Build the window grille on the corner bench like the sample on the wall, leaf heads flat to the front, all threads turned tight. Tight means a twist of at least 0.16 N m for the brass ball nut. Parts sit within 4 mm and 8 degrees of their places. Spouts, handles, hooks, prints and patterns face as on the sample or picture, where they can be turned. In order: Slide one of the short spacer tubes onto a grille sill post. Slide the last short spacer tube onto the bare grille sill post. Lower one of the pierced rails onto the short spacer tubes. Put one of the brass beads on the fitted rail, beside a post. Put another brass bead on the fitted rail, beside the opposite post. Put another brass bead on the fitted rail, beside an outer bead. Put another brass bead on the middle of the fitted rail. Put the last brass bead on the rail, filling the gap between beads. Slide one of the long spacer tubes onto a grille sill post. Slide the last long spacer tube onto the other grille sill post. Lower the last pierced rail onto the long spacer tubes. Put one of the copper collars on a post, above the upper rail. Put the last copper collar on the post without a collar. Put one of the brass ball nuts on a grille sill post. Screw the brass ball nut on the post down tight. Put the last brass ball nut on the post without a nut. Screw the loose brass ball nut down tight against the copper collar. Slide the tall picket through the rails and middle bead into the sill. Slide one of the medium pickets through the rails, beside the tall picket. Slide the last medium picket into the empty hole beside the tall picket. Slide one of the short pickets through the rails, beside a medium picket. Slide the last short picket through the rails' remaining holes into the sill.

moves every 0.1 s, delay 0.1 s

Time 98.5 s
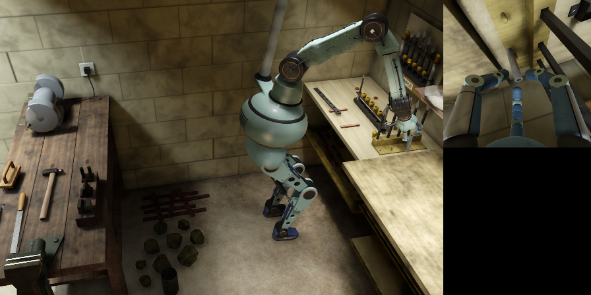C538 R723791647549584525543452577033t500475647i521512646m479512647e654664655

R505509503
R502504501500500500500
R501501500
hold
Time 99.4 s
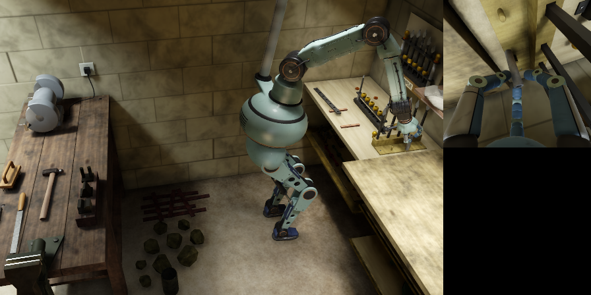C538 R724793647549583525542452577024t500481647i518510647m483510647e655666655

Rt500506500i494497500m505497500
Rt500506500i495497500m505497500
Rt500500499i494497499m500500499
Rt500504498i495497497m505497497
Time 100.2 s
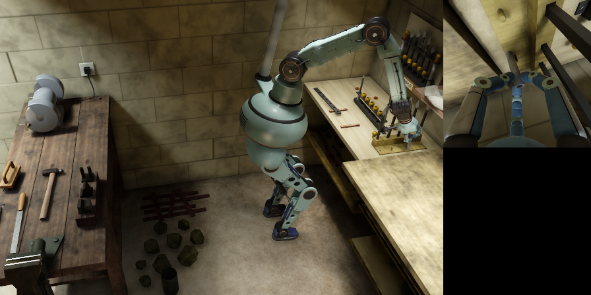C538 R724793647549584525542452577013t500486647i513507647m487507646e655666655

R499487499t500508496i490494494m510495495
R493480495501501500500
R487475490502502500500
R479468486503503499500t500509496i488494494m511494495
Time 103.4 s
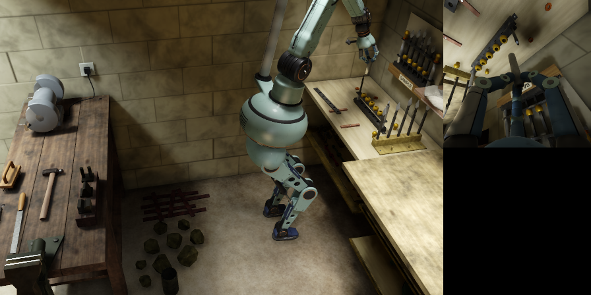C538 R691746754537593498583468546012t500487646i513507647m487507646e619636705

R500506512
R500503505501500500500
hold
hold
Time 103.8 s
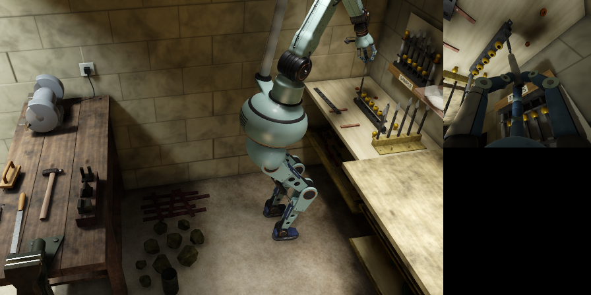C538 R691747758536593499583468545012t500487647i513507647m488508646e620637707

R500499499
hold
hold
R499504499502500500500
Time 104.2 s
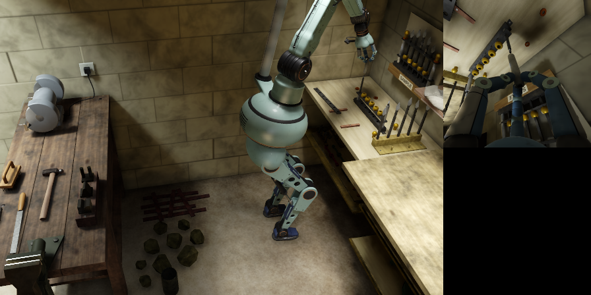C538 R691747757536593499583468545012t500487647i513507647m488508646e620637707

R499508498503500500500
R500510497503500500500
R500511498i484492491m513493493
R500510499
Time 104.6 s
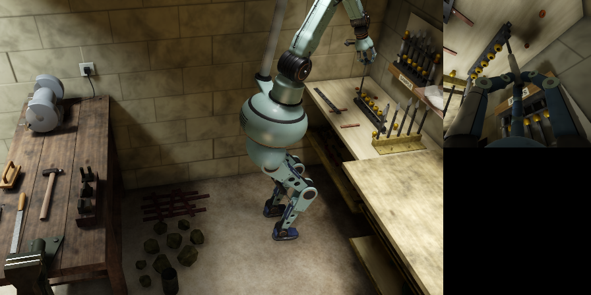C538 R691751757536593502583466544012t500487647i513507647m488508646e621638707

R500508500
hold
R499501500
hold
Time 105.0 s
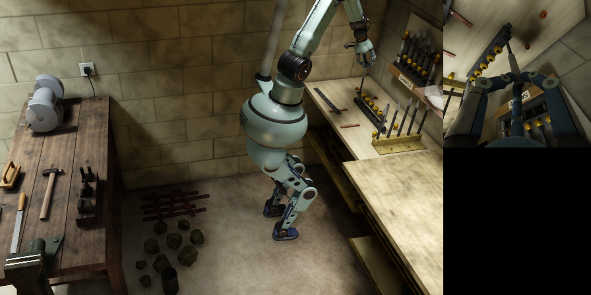C538 R691754757536593502583466544012t500487647i513508647m488508646e622638708

hold
R500505500
R500511500
R500519500
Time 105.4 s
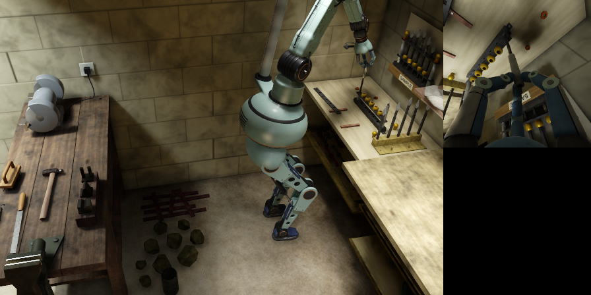C538 R691756757536593502583466544012t500487647i513508647m488508646e623639709

R500525500
R500534500
R500539500
R500534500
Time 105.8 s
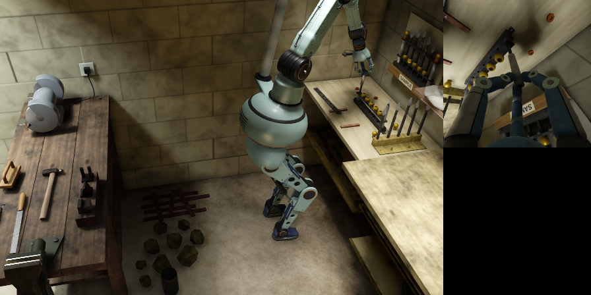C538 R691770757536593502583467544012t500487647i513508647m488507646e630645714

R500526500501500499500
R500517499
R500511499
R500505500
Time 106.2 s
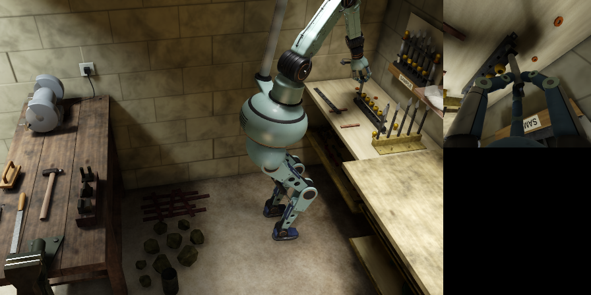C538 R691779757537593503583465544012t500487647i513507647m488507646e633650718

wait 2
Rt501510495m512494494
Rt501499500i494497497m503499499
Rt500475506i517511505m480512506
Rt500452506i543525505m455526505
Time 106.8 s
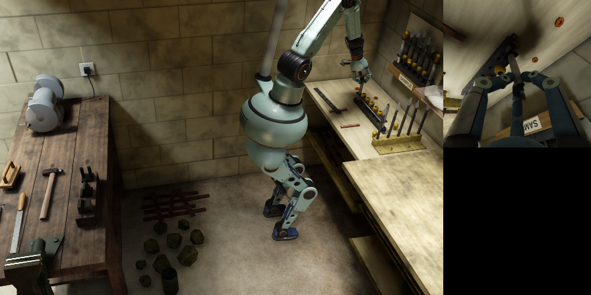C538 R691779757537593503583465543019t500482648i515509648m485509648e634650718

Rt500440500i552530501m448529501
Rt500461497i536520498m463520497
R500500500t500476494i524513493m477513493
Rt500489496
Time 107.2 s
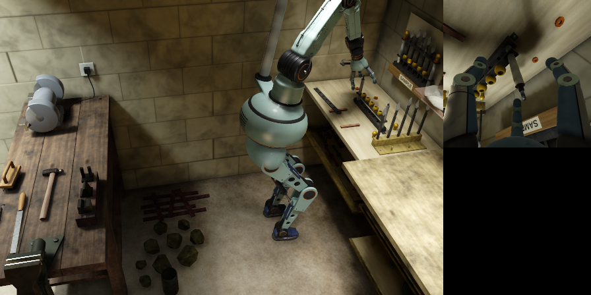C538 R691779757537593503583465543129t500427650i561536651m437536650e634650718

Rt500492497
hold
Rt500500499i500500499m501500500
R500496500t500514500i490494500m511494500
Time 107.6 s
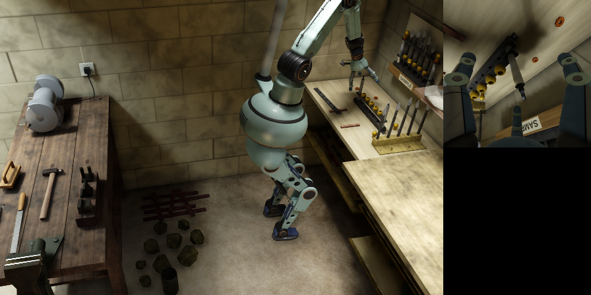C538 R691779757537593503583465543142t500417647i571541647m429541646e634650718

R500489500i489494500
R500480500t500511500i490494500m509494500
R500471500t500506500i490495500m509494500
R495469501500501502500t500505500i490494500m510494500
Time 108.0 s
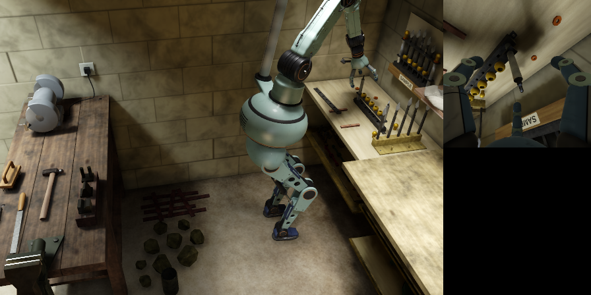C538 R691773757537593503583465543121t500432647i559534647m441534647e630645714

R486474502500502503500t500505500i490494500m509495500
R474484503500503505500t500506500i490494500m509495500
R463497504500504508500t500507500i490494500m510495500
R457513505499505510500t500508500i490494500m510494500
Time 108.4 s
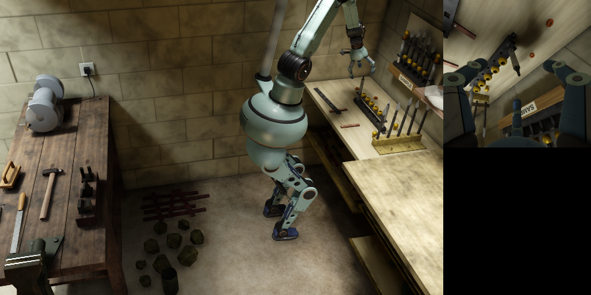C538 R683763758532595502586470541098t500439647i547527647m452528647e623640711

R458527506499505510500t500509500i490494496m510494498
R461537505499505510500t500509499i490494491m510494493
R464541505500505510500t500508499i489494487m510494489
R466544504500506510500t500509498i496498494m505497493
